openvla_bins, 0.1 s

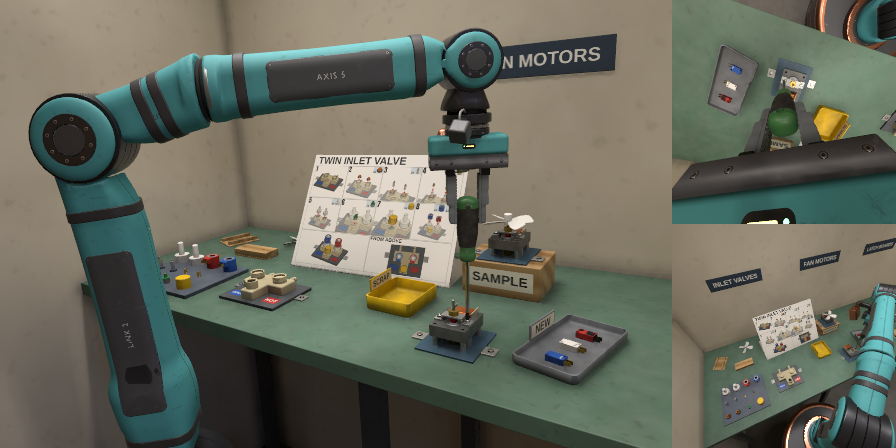R 200 -14 776, 6 97 24, -99 3 13, 31. Camera 411, -7 -97 -24

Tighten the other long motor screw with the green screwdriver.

128 128 128 131 169 138 50
